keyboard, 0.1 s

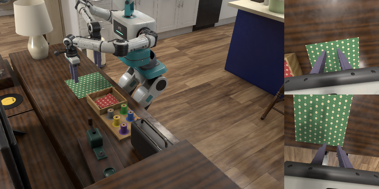R -277 813 1586, 0 100 1, -55 0 84, 40. L -400 840 1423, 0 100 1, -55 -1 83, 40. Base. Camera 1659, 2 55 83, 100 -3 0

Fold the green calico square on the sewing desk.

R> d9 f8 s12 L> a1 f1
